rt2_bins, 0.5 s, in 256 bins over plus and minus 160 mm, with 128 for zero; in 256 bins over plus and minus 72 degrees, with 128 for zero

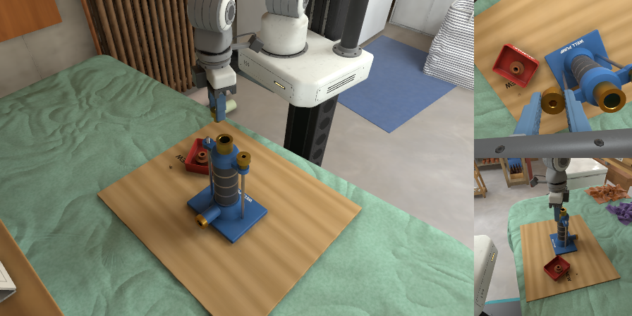R 468 218 1064, -1 0 -100, 25 97 0, 27. Camera 814 734 1538, -43 -56 -71, -79 61 0

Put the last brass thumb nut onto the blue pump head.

0 156 139 121 128 128 143 255
